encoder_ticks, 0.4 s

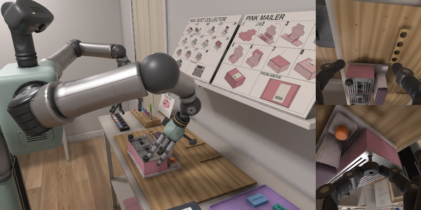R joints 111 32 -124 96 -54 44 -67, 485 -114 118, -36 36 -86, -71 -70 1, 19, tips 0 -15 145, 23 78 145, 0 22 147, -23 81 144. L joints 121 59 -115 117 -73 22 -32, 470 256 173, 0 -24 -97, 100 -1 0, 74, tips 0 47 145, 23 -103 129, 0 -45 147, -23 -102 129. Torso joints 664. Base. Camera 145 -936 614, 35 88 -32, 92 -39 -4
3315,2414,637,3138,1429,2552,1288,19,0,-15,145,23,78,145,0,22,147,-23,81,144,3424,2725,738,3378,1220,2300,1682,74,0,47,145,23,-103,129,0,-45,147,-23,-102,129,664,0,0,2048

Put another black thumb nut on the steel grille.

3319,2409,619,3137,1448,2554,1293,4,0,-8,142,23,78,145,0,10,144,-23,81,144,3425,2725,739,3377,1219,2301,1682,75,0,47,145,23,-103,128,0,-46,147,-23,-102,129,663,0,0,2048
